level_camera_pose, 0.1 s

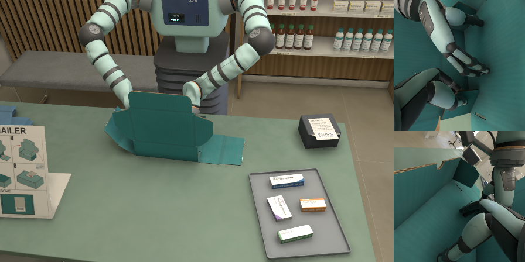R -155 955 1015, 2 100 -6, 96 -3 -27, 81, tips 12 -11 102, 18 90 104, 3 90 105. L -69 927 956, 30 86 -41, 80 1 60, 0, tips 10 -33 104, 17 -42 105, 3 -42 105. Base. Camera 967, -3 67 75, 100 4 0
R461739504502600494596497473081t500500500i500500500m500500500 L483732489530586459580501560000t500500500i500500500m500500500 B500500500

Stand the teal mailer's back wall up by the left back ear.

R461741504501600496596498473073t505505501i500500501m499492502 L483734489530587460580500560000t508464478i498523486m502513493
